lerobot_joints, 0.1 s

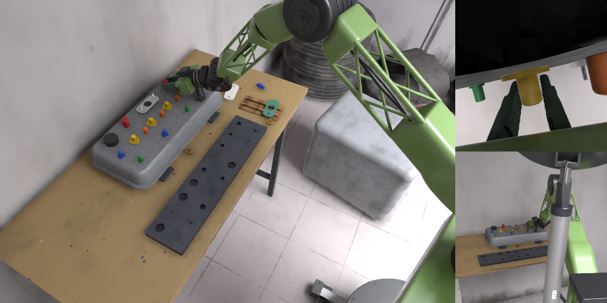R joints -1 56 89 141 35 24, 1163 105 101, 83 38 -41, -42 91 0, 28. Torso joints 623. Camera 301 666 933, 44 -46 -77, -72 -70 0
{"j1.pos": -0.9, "j2.pos": 56.2, "j3.pos": 88.6, "j4.pos": 140.6, "j5.pos": 35.4, "j6.pos": 23.5, "grip.pos": 27, "t1.pos": 623.2}

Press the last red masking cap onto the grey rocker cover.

{"j1.pos": -0.9, "j2.pos": 56.1, "j3.pos": 88.5, "j4.pos": 140.4, "j5.pos": 35.0, "j6.pos": 23.6, "grip.pos": 30, "t1.pos": 623.3}
